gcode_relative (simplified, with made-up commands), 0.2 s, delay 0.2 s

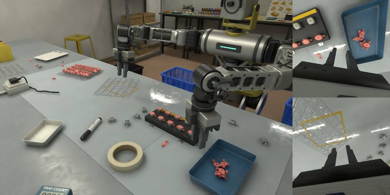R 447 -378 110, 18 0 -98, 0 100 0, 31. L 591 141 71, 0 0 -100, 50 87 0, 31. Base. Camera 1046 352 486, -64 -60 -48, -68 73 -2

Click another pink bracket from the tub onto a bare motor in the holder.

T2 G91 G1 X2.0 Y10.8 Z-1.9 A1.2 B-1.0 C19.8 S31.1
